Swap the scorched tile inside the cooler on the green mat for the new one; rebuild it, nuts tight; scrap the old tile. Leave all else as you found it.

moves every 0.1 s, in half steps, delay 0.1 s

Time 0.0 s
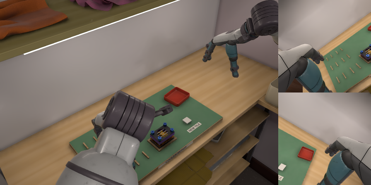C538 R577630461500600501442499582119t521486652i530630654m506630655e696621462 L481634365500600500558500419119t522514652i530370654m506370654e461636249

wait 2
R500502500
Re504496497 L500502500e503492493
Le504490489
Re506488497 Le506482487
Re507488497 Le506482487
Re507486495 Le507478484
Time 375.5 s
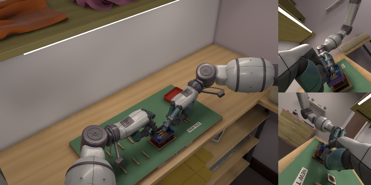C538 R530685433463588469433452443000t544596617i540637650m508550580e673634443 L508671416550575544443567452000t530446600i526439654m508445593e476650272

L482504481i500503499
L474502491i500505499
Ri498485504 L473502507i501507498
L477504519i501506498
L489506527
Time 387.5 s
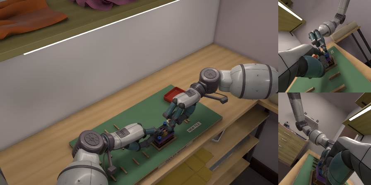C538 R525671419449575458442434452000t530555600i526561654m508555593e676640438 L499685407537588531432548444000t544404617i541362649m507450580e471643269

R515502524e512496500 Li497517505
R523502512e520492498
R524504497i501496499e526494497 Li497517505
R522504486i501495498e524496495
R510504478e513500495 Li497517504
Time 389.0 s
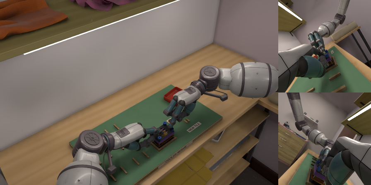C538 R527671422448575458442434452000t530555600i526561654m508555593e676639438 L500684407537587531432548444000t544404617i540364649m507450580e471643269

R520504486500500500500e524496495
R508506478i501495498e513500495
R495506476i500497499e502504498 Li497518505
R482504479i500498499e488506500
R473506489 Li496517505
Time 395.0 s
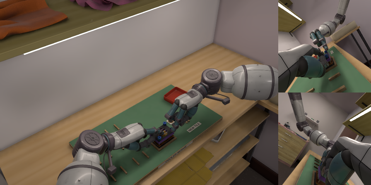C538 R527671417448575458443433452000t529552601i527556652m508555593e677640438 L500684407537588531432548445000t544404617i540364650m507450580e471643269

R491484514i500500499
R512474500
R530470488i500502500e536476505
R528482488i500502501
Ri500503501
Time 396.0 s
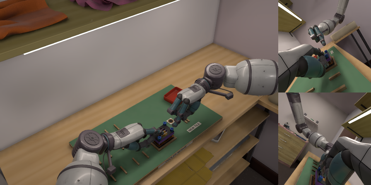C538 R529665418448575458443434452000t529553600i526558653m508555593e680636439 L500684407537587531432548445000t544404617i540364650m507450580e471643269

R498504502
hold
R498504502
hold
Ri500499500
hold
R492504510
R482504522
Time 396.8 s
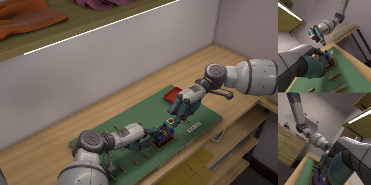C538 R530665418448575458443433452000t529554600i526560654m508555593e680636439 L500684407537588531432548445000t544404617i540364649m507450580e471643269

R472506534
R465506539
R470506532
hold
Li496514505
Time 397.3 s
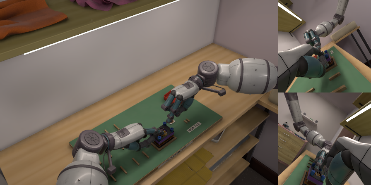C538 R524666425448575458443433452000t529555600i526560654m508555593e673638440 L500684407537588531432548445000t544404617i540364649m507450580e471643269

R500500502500500500500
hold
hold
Li496515504
hold
R498504502
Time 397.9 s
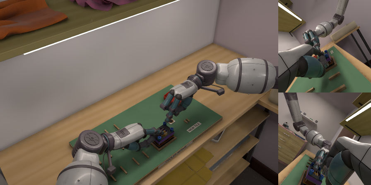C538 R523666425448575458443433452000t529555600i526560654m508555593e673638440 L500685407537588531432548445000t544404617i540364650m507450580e471643269

R496504503
hold
hold
hold
R498512502e498498502
R498524502
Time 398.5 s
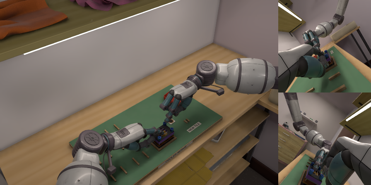C538 R523666425448575458443433452000t529555600i526560654m508555593e672639440 L500685407537588531432548445000t544404617i540364649m507450580e471643269

R498530502
R496526501
R486516501
R478508500
R473504507i500499500
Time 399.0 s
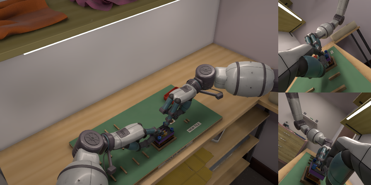C538 R522671425448574458443433452000t529555600i526560654m508555593e671640439 L500685407537588531432548445000t544404617i540364649m507450580e471643269

R475506519 Li496515505
R487506529i500499500
R502504530
R515504524e509490504
R523504514i500496499
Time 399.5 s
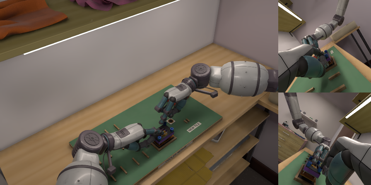C538 R519671428448575458443433452000t529555600i526563655m508555593e667641439 L500685407537588531432548445000t544404617i540363649m507450580e471643269

R524502499
R521504484i501494498
R510506476i501493498
R497508474i501494498
R484508481i501494498 Li496516504
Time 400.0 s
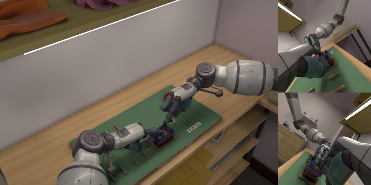C538 R523671428448574458443433452000t529555600i526561654m508555593e672640439 L500685407537588531432548445000t544404617i540364650m507450580e471643269

R475508489
R472508503
R474510515
R487508525i500497499e483496507
R499508527
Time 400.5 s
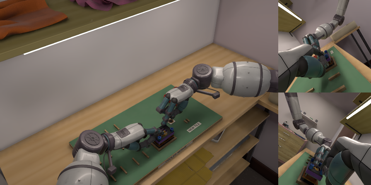C538 R519671426448574458443433452000t529554600i526559653m508555593e668641439 L500684407537588531432548445000t544404617i540364649m507450580e471643269

R515508524
R523508514
R524508499 Li496515505
R520508486
R508508478i501494498
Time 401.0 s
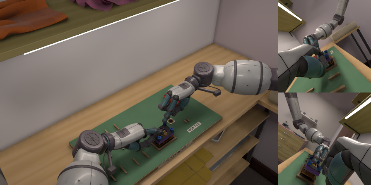C538 R522671430448574458443433452000t529554600i525561654m508555593e670640440 L500685407537588531432548445000t544404617i540364649m507450580e471643269

R495508474i501494498
R482508481i501494498 Li496516505
R475508489
R472508501e474500505
R476510513
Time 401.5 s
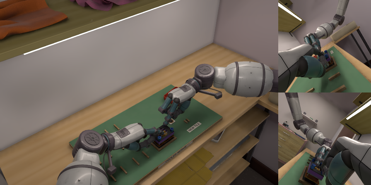C538 R521671425448574458443433452000t529554600i526558653m508555593e670641439 L500684407537588531432548445000t544404617i540364650m507450580e471643269

R489510525i500497499
R501510528
R515508524
R521508514
R522508498
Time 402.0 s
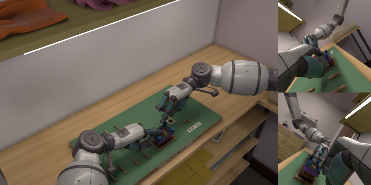C538 R520671429448574458443433452000t529554600i526561654m508555593e668640440 L500685407537588531432548445000t544404617i540364650m507450580e471643269

R520508486
R508508478
R497508476i501493498
R482508481e488502502
R475508489
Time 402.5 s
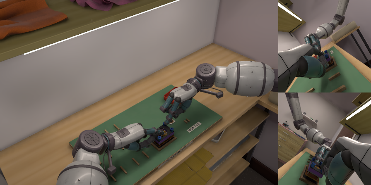C538 R523671427448574458443433452000t529554600i526560654m508555593e672640439 L500684407537588531432548445000t544404617i540364650m507450580e471643269

R472510503
R476510513i500496499
R485510515
Ri500498499
R494510503i500498499 Li497516504
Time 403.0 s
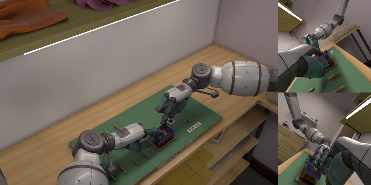C538 R519671427448575458443433452000t529554600i526558653m508555593e667641440 L500684407537588531432548445000t544404617i540364650m507450580e471643269

hold
Ri500499500
R497510507
R501510516
R508510521
R518508517i500498499 Li496515505
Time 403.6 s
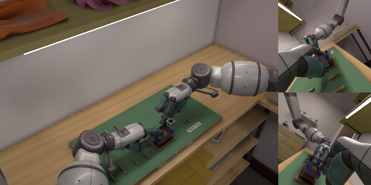C538 R519671428448574458443433452000t529554600i526560654m508555593e667641440 L500684407537588531432548445000t544404617i540365649m507450580e471643269

R524506506 Li496515505
R523506493e524492499 Li496515505
R515506483i501491497
R503506475i502490497
R491508475
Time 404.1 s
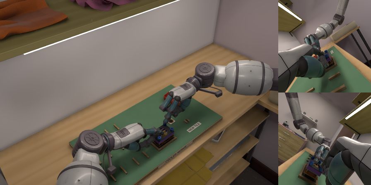C538 R523671428448575458443433452000t529555600i525562654m508555593e671639439 L500684407537588531432548445000t544404617i541364650m507450580e471643269

R479510484i500496499
R473510495
R473510507 Li496515505
R481512520
R493512526i500501500
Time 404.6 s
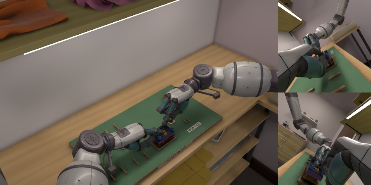C538 R520671426448574458443433452000t529554600i526556652m508555593e668641439 L500684407537588531432548445000t544404617i540364650m507450580e471643269

R505512526i500501500 Li496515504
R516510519e513492504
R522508506i500497499
R521506494i499500500
R515506483
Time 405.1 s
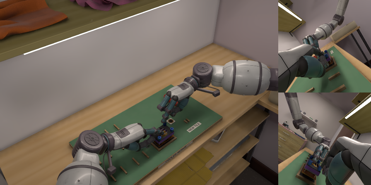C538 R522671430448574458443433452000t529555600i525564655m508555593e669640440 L500685407537588531432548445000t544404617i540364649m507450580e471643269

R504506477i500497499
R489506476i500496499
R477506484i500496499
R473506495i501495498
R473506509i501492497
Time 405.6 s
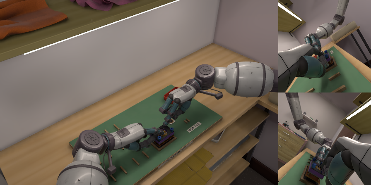C538 R522671425448575458443433452000t529555600i525562654m508555593e671641439 L500684407537588531432548445000t544404617i540364650m507450580e471643269

R482508522i501493497
R494508530i501493498
R508506529e503492507
R521508522i501492497
R524508508i501493497
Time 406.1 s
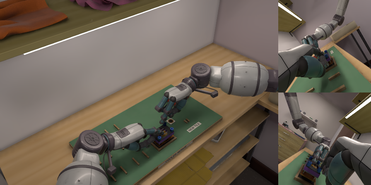C538 R519671429448574458443433452000t529555600i526561654m508555593e667641440 L500685407537588531432548445000t544404617i540364649m507450580e471643269

R525508491i502491496
R517508480i502490496
R503508475
R489510476i501492497
R478512482500498498500i501491496
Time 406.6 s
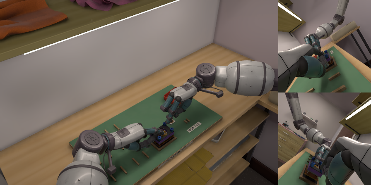C538 R524671427448574458443433452000t529555600i527556652m508555593e672640439 L500684407537588531432548445000t544404617i540364649m507450580e471643269

R472514491i501493497
R470516504
R477518517i500498499e478502502
R487518527i500499500e486498503
R495510525i500498499 Li498514505
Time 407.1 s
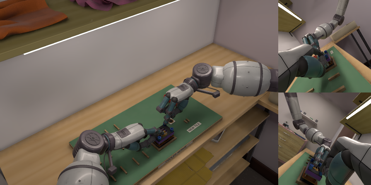C538 R520670426449575458443433452000t529554600i528550650m508555593e668641440 L500684407537588531432548445000t544404617i539364650m507450580e471643269

R499496516i500497499
R504482499i500497498
R518472478
R525476471i500501500 Li496515505
R517488482i500502501
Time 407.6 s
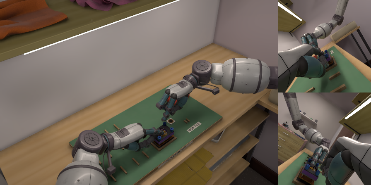C538 R520667428449575458443434452000t529553600i526556652m508555593e669639441 L499685407537587531432548445000t544404617i541363650m507450580e471643269

hold
Ri500502501 Li496513504
hold
R500502500
R510502488
